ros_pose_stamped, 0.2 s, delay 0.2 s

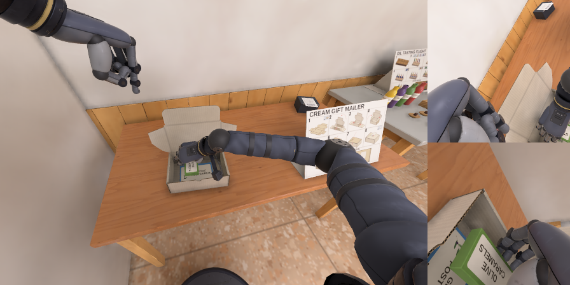R 544 29 880, 47 0 -88, 0 100 0, 50, tips 15 13 124, 21 77 126, 4 78 125, -12 71 121, -28 73 109. L 458 111 1240, 9 -6 -99, -82 56 -11, 0, tips 21 -44 81, 18 -48 125, 6 -43 74, -10 -40 66, -22 -39 60. Base. Head -8 44. Camera 132 -11 1379, 71 -10 -70, -14 -99 0
right_pose: {position: {x: 0.5436, y: 0.0289, z: 0.8797}, orientation: {x: -0.001, y: 0.970, z: 0.001, w: 0.242}}
right_gripper: {position: 0.0500}
right_thumb: {thumb_x: 0.0151, thumb_y: 0.0127, thumb_z: 0.1242}
right_index: {index_x: 0.0214, index_y: 0.0774, index_z: 0.1256}
right_middle: {middle_x: 0.0044, middle_y: 0.0780, middle_z: 0.1254}
right_ring: {ring_x: -0.0123, ring_y: 0.0708, ring_z: 0.1214}
right_little: {little_x: -0.0276, little_y: 0.0725, little_z: 0.1090}
left_pose: {position: {x: 0.4580, y: 0.1111, z: 1.2398}, orientation: {x: -0.467, y: 0.883, z: -0.048, w: 0.024}}
left_gripper: {position: 0.0000}
left_thumb: {thumb_x: 0.0208, thumb_y: -0.0442, thumb_z: 0.0807}
left_index: {index_x: 0.0176, index_y: -0.0478, index_z: 0.1246}
left_middle: {middle_x: 0.0059, middle_y: -0.0434, middle_z: 0.0745}
left_ring: {ring_x: -0.0099, ring_y: -0.0402, ring_z: 0.0665}
left_little: {little_x: -0.0220, little_y: -0.0389, little_z: 0.0600}
base: {forward: 0.0000, left: 0.0000, turn_left: 0.000}
head: {pan: -0.138, tilt: 0.768}

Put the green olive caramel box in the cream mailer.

right_pose: {position: {x: 0.5433, y: 0.0292, z: 0.8246}, orientation: {x: -0.005, y: 0.970, z: 0.001, w: 0.241}}
right_gripper: {position: 0.0351}
right_thumb: {thumb_x: 0.0163, thumb_y: 0.0305, thumb_z: 0.1223}
right_index: {index_x: 0.0209, index_y: 0.0670, index_z: 0.1242}
right_middle: {middle_x: 0.0038, middle_y: 0.0705, middle_z: 0.1242}
right_ring: {ring_x: -0.0124, ring_y: 0.0708, ring_z: 0.1215}
right_little: {little_x: -0.0276, little_y: 0.0724, little_z: 0.1090}
left_pose: {position: {x: 0.4578, y: 0.1109, z: 1.2399}, orientation: {x: -0.467, y: 0.883, z: -0.048, w: 0.024}}
left_thumb: {thumb_x: 0.0213, thumb_y: -0.0445, thumb_z: 0.0806}
left_index: {index_x: 0.0173, index_y: -0.0482, index_z: 0.1243}
left_middle: {middle_x: 0.0058, middle_y: -0.0434, middle_z: 0.0752}
left_ring: {ring_x: -0.0099, ring_y: -0.0402, ring_z: 0.0664}
left_little: {little_x: -0.0227, little_y: -0.0384, little_z: 0.0605}
